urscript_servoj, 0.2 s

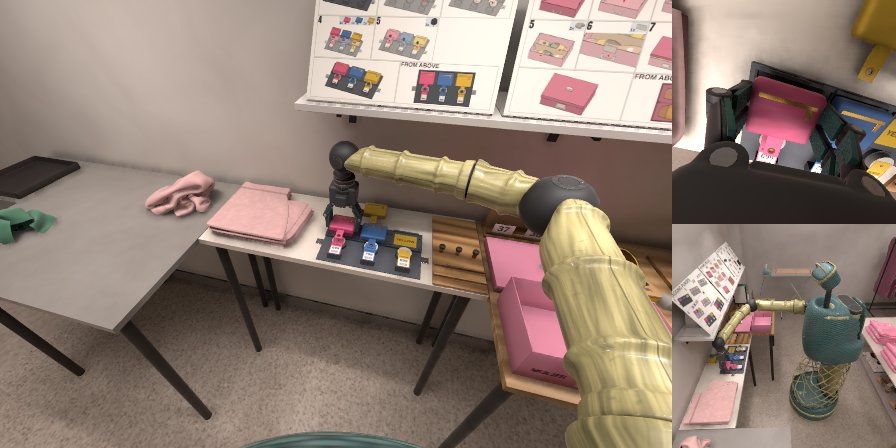R joints 91 21 84 81 92 84 -108, 837 22 46, -1 0 -100, -20 -98 0, 82. Torso joints 593. Base. Camera 135 5 631, 76 5 -65, 6 -100 0
servoj([1.5864, 0.3662, 1.4600, 1.4188, 1.6051, 1.4739, -1.8933])
rq_move(69)
set_torso([0.593])
set_base([0.000, 0.000, 0.0000])

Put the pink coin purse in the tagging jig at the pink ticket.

servoj([1.5804, 0.3649, 1.4560, 1.4167, 1.6012, 1.4670, -1.9025])
rq_move(83)
set_base([0.000, 0.000, -0.0002])
